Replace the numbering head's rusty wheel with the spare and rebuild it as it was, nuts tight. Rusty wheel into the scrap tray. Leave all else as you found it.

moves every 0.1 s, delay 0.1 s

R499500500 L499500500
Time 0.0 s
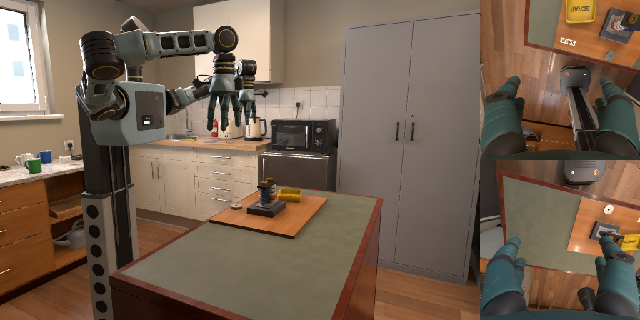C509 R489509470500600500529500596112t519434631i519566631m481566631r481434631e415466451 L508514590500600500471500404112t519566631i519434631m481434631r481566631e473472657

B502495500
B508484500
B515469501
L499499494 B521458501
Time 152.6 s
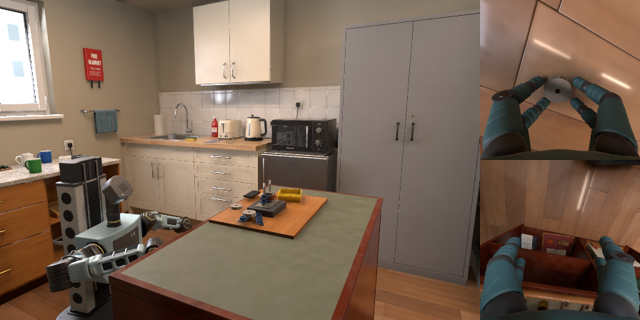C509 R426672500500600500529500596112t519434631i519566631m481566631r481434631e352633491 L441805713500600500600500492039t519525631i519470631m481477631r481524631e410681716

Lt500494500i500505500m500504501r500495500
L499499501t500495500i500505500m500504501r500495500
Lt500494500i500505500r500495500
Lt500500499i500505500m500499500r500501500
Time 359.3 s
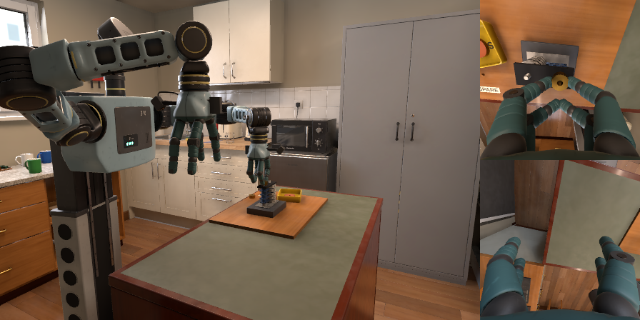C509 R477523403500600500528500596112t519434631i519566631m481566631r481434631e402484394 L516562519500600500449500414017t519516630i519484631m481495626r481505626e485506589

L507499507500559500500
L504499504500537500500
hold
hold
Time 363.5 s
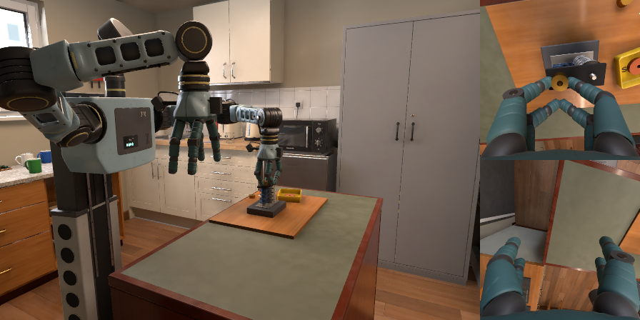C509 R477523403500600500528500596112t519434631i519566631m481566631r481434631e402484394 L524562513499600500564500577017t518516630i519483631m481495626r481505626e487504581

L488499496500570500500t500475488
L487499499500571500500
L487499501500571500500
L487499503500571500500e499498505
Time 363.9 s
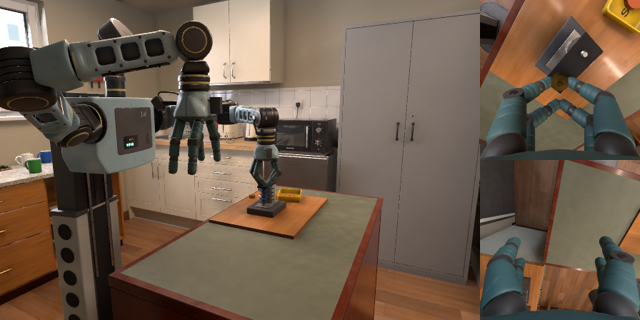C509 R477523403500600500528500596112t519434631i519566631m481566631r481434631e402484394 L520562512500600500600500498017t518516630i519483631m481495626r481505626e487505581

L488499506500571500500
L489499508500571500500
L491499510500571500500
L493499511500571500500
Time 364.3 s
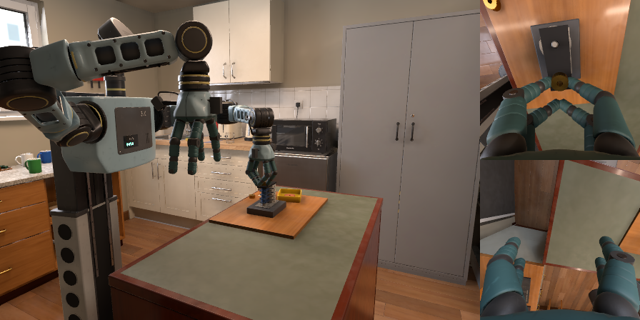C509 R477523403500600500528500596112t519434631i519566631m481566631r481434631e402484394 L517562513500600500573500432017t518516630i519483631m481495626r481505626e486505583

L495499512500572500500
L498499513500572500500
L500499513500571500500
L503499512500571500500
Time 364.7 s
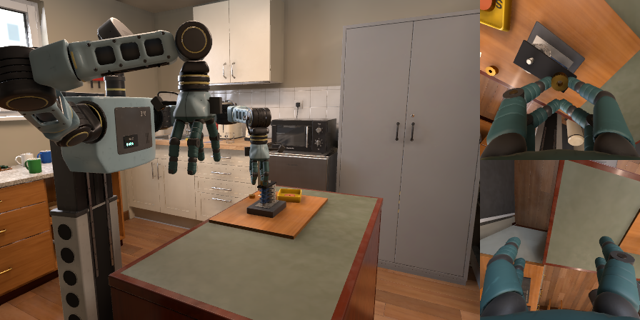C509 R477523403500600500528500596112t519434631i519566631m481566631r481434631e402484394 L516562517500600500488500401017t518516630i519483631m481495626r481505626e485506588

L505499511500571500500e498498506
L507499510500571500500
L508499508500568500500
L506499505500548500500
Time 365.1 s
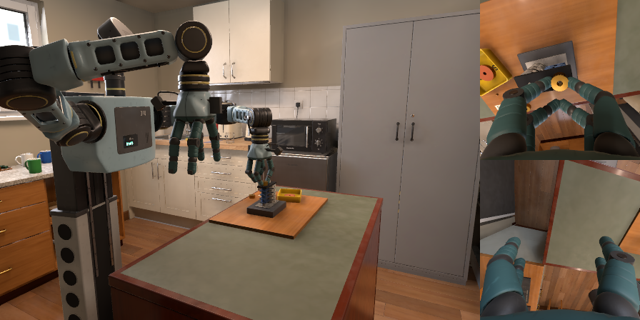C509 R477523403500600500528500596112t519434631i519566631m481566631r481434631e402484394 L517563520500600501425500434017t518516630i519483631m481495626r481505626e485505589

L503499503500526500500
hold
hold
hold
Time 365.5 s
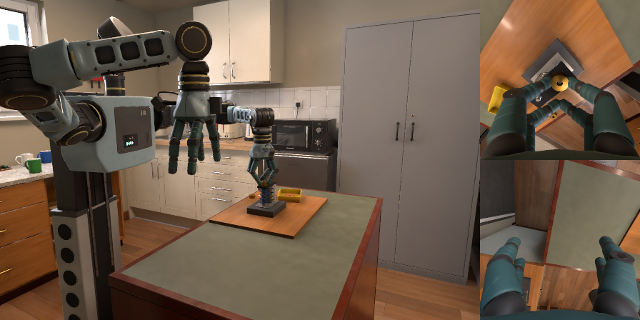C509 R477523403500600500528500596112t519434631i519566631m481566631r481434631e402484394 L519563521500600501404500471017t518516630i519483631m481495626r481505626e485505589

hold
L499498501499499500500t500487495i500520491m500512494r500488494
L498497501499496500500t500501500i500501500m500499500r500499500
L497497500499485500500t500502500i500498500m500498500r500502500
L495497499500472500500t500504500i500496500m500496500r500504500
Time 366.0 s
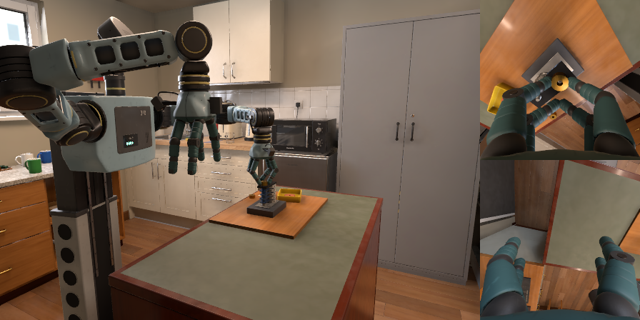C509 R477523403500600500528500596112t519434631i519566631m481566631r481434631e402484394 L519562521500600500405500469019t518517631i519482631m481493627r481506627e485505590

L493498497500455500500t500505499i500494499m500492501r500510501
L491499495500442500500t500506500i500494500m500489503r500512503
L492500493500434500500t500503500i500497500m500489503r500512503
L494500491500430500500m500491503r500509503e502497492
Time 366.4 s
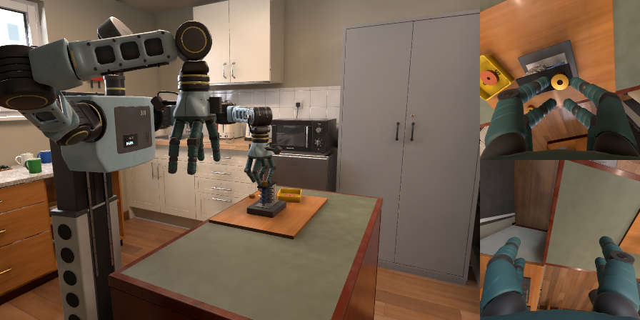C509 R477523403500600500528500596112t519434631i519566631m481566631r481434631e402484394 L516562519500600500441500419032t518524631i519476631m481483629r481517629e485506589

L496500490500430500500m500494502r500506502
L498499489500429500500
L500499490500430500500r500502501
L502499490500429500500
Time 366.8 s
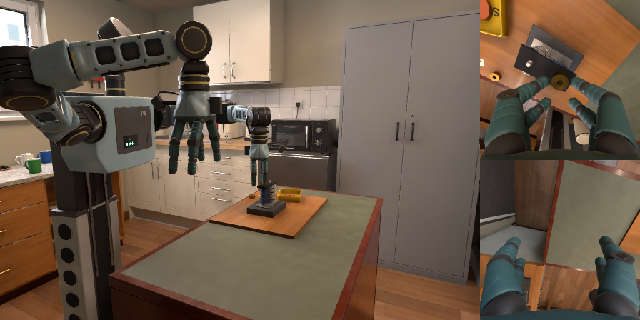C509 R477523403500600500528500596112t519434631i519566631m481566631r481434631e402484394 L516562516500600500510500400031t518523631i519476631m481478631r481522631e485505587

L504500491500430500500m500499500r500501500
L506500493500429500500
L508499494500430500500
L509499496500430500500
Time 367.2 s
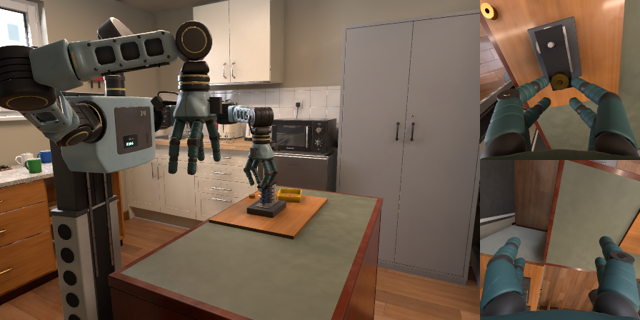C509 R477523403500600500528500596112t519434631i519566631m481566631r481434631e402484394 L518562512499600500585501448031t518523631i519476631m481477631r481523631e486505582

L510499498500430500500
L510500501500430500500e501498494
L510500504500429499500e501496495
L509500506500429499500
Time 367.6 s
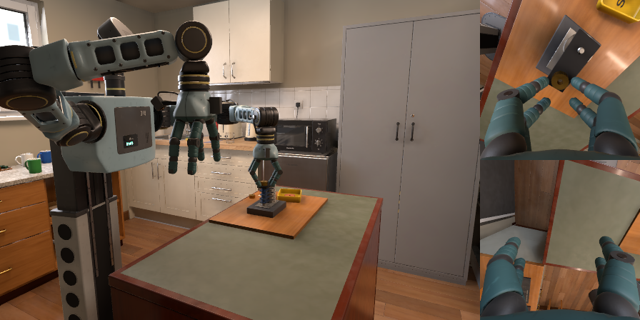C509 R477523403500600500528500596112t519434631i519566631m481566631r481434631e402484394 L522562512499600500596501527031t518523631i519476631m481477631r481523631e487504580

L508501507500430500500
L507500508500434500500
L504501507500453500500
L501501505500474500500
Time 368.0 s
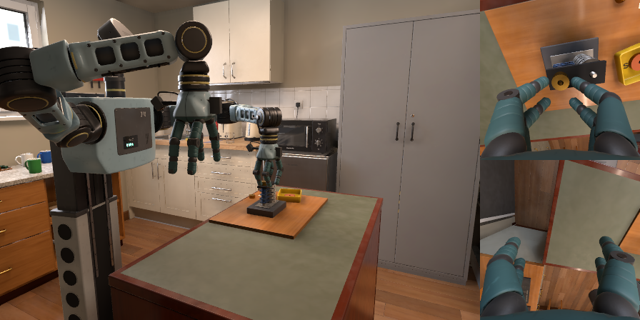C509 R477523403500600500528500596112t519434631i519566631m481566631r481434631e402484394 L524562514500600500556500583031t518523631i519476631m481477631r481523631e487504581

hold
L499500501
hold
hold
L499499501500501500500t500489500i500512500m500511500r500489500
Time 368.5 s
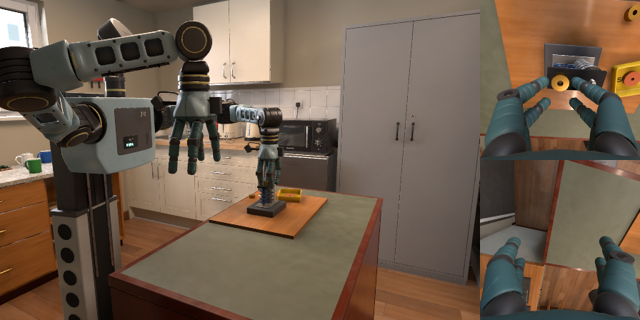C509 R477523403500600500528500596112t519434631i519566631m481566631r481434631e402484394 L524562514500600500544500590031t518523631i519476631m481477631r481523631e487504581

L499499501500502500500r500488500
Lt500489500i500512500m500511500r500489500
L499499500500504500500t500496498i500508497m500506497r500493497
L498500499500511500500t500487493i500522488m500517490r500483490
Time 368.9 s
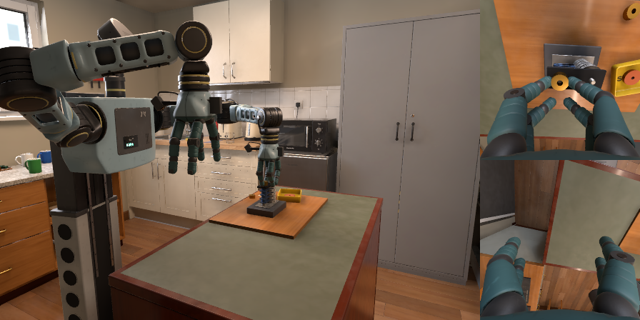C509 R477523403500600500528500596112t519434631i519566631m481566631r481434631e402484394 L524562514500600500546500589019t518517632i519482632m481488630r481512631e487504581

L497500497500522500500t500479487i500534478m500527481r500473481
L495499496500540500500t500478488i500534479m500524484
L492498495500556500500t500476488i500536479m500523486r500477485
L490498495500566499500i500535479r500478486
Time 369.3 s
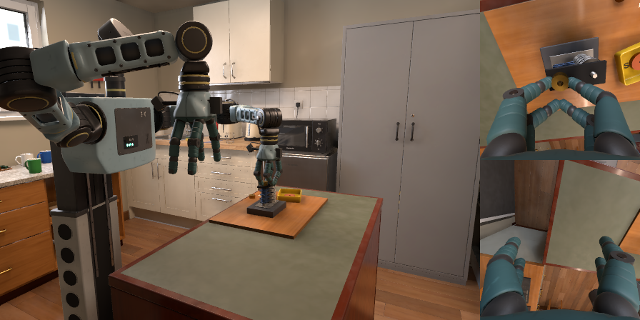C509 R477523403500600500528500596112t519434631i519566631m481566631r481434631e402484394 L523563513499600500576500564017t519516630i519484630m481495626r481505626e487505580

L489498496500570500500
L488498499500571500500
L488498501500572500500e499498504
L488498503500572500500
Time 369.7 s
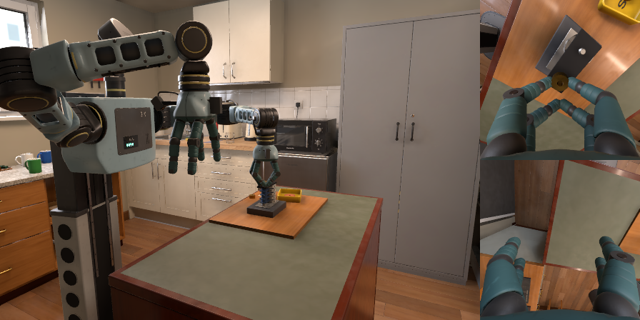C509 R477523403500600500528500596112t519434631i519566631m481566631r481434631e402484394 L520563512499600500600501498017t519516630i519484631m481495626r481505626e487505581

L489498505500571500500
L490498508500571500500
L491498509500571500500
L493498511500572500500
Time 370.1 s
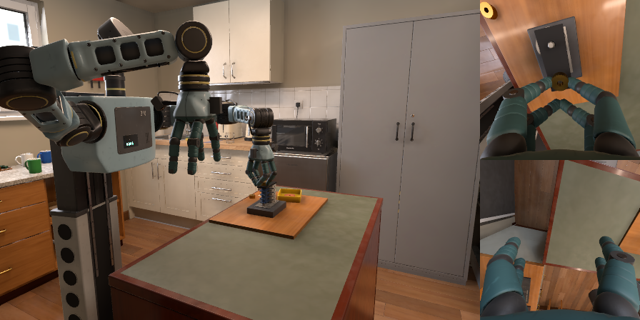C509 R477523403500600500528500596112t519434631i519566631m481566631r481434631e402484394 L517563513499600500566501425017t519516630i519484631m481495626r481505626e486505583

L495498512500572500500
L498498512500572500500
L500499512499571500500
L503499511499571500500e498499507
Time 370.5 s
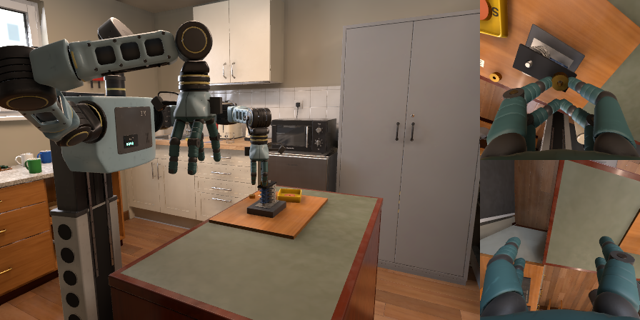C509 R477523403500600500528500596112t519434631i519566631m481566631r481434631e402484394 L516563517499600501488501401017t519516630i519484631m481495626r481505626e485506587

L505499511499571500500e498497506
L507499509500572500500
L508499507500568500500
L506499505500549500500
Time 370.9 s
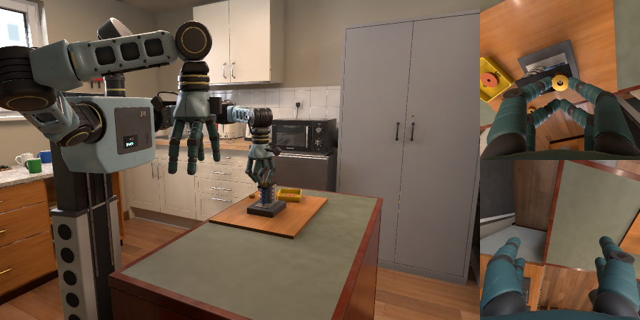C509 R477523403500600500528500596112t519434631i519566631m481566631r481434631e402484394 L518563520500600501413500450017t519516630i519484630m481495626r481505626e485505589

hold
L500499501499509500500
hold
hold
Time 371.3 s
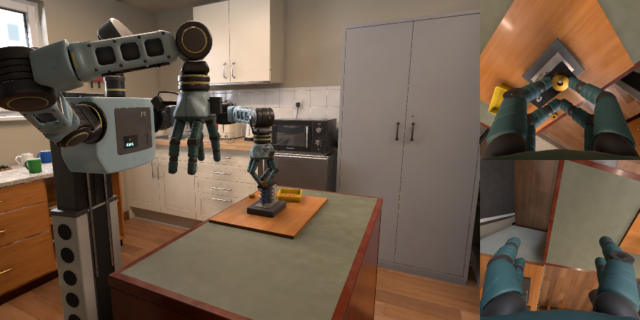C509 R477523403500600500528500596112t519434631i519566631m481566631r481434631e402484394 L519563521500600501404500472017t519516630i519484630m481495626r481505626e485505589

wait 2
L499498501500499500500t500488496i500520492m500512494r500488494
L498497501500496500500t500501500i500501500m500499500r500499500
L497496500500485500500t500502500i500498500m500498500r500502500
L495496498499472500500t500504500i500496500m500496500r500504500
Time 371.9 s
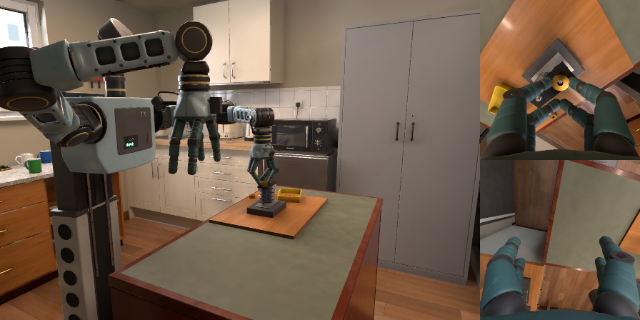C509 R477523403500600500528500596112t519434631i519566631m481566631r481434631e402484394 L519562521500600501405501469019t519518630i519483631m481494627r481506627e485505589

L493497496499455500500t500503500i500496500m500497500r500504500
L491499495500442500500
L492500493500434500500t500499500i500498500m500498500
L493500491500431500500t500499500m500494501r500506501
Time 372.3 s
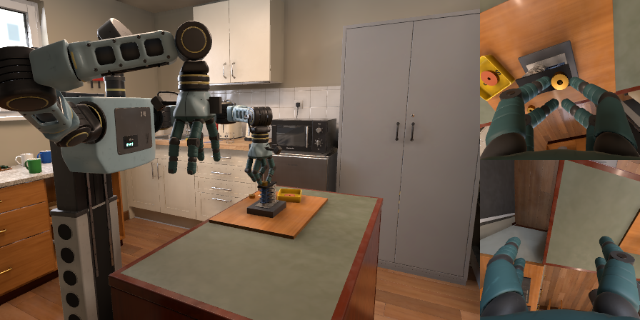C509 R477523403500600500528500596112t519434631i519566631m481566631r481434631e402484394 L517562519500600500433500425027t519521630i519479631m481491627r481510627e485505589

L496499490500430500500t500501500i500499499m500490502r500509502
L498499490500429500500i500499500m500490503r500510503e503498489
L500499490500429500500t500502501m500491503r500508503e503497488
L502500490500429500500i500499500r500506502e503495487
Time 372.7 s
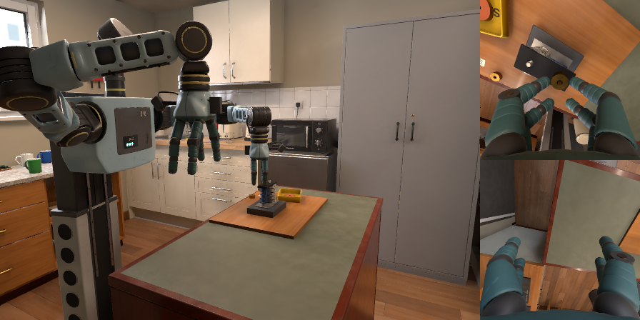C509 R477523403500600500528500596112t519434631i519566631m481566631r481434631e402484394 L516562516500600501509501400028t519522630i519478631m481482629r481518629e486505587

L504500491500430500500i500499500m500496501e503499487
L507499493500430499500t500501500e502498489
L508499495500430499500
L509499497500429499500
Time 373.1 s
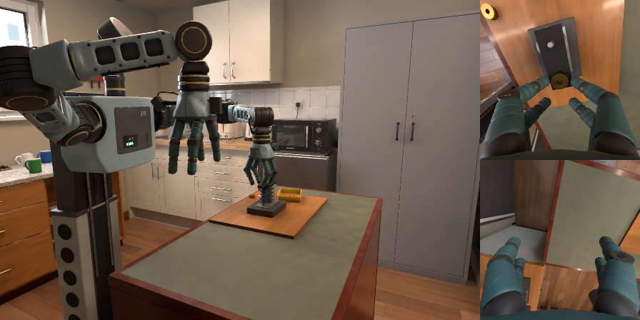C509 R477523403500600500528500596112t519434631i519566631m481566631r481434631e402484394 L518562512500600500585500448030t519523631i519477631m481477631r481523631e486504582

L510499498500429500500
L510500500500430500500
L510500503500430500500
L509500505500430500500
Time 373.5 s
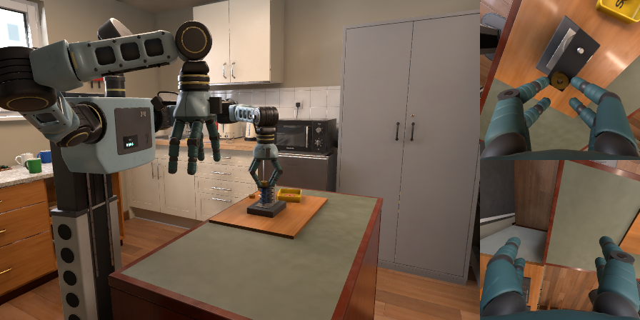C509 R477523403500600500528500596112t519434631i519566631m481566631r481434631e402484394 L522562512500600500596500527031t519523631i519477631m481477631r481523631e487504580

L508501508500430500500
L507502509500433499500
L504502507500452499500
hold
